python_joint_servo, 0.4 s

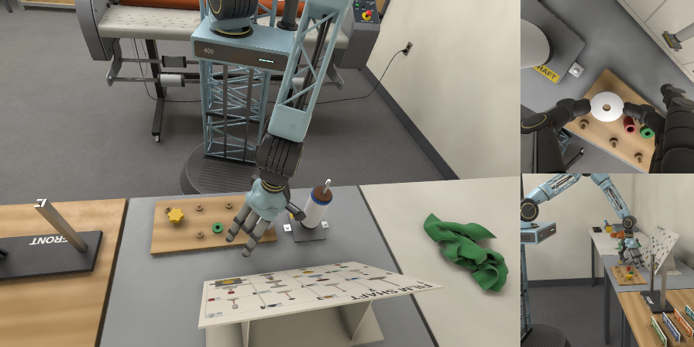R joints -41 53 -28 102 41 34 25, 683 228 48, 0 0 -100, 80 -60 0, 48, tips 0 -38 161, 30 98 175, 0 34 161, -30 102 173. Torso joints 579. Base. Camera 1073 194 701, -66 0 -75, -13 99 11
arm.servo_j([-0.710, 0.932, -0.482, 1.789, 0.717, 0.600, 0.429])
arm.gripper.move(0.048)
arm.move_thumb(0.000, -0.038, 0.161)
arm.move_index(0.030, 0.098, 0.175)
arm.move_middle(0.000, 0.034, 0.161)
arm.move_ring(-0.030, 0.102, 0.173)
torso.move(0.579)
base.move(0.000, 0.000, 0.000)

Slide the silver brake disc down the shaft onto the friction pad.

arm.servo_j([-0.834, 0.802, -0.575, 1.846, 0.661, 0.691, 0.516])
arm.gripper.move(0.033)
arm.move_thumb(0.000, -0.034, 0.160)
arm.move_middle(0.000, 0.027, 0.159)
arm.move_ring(-0.030, 0.101, 0.174)
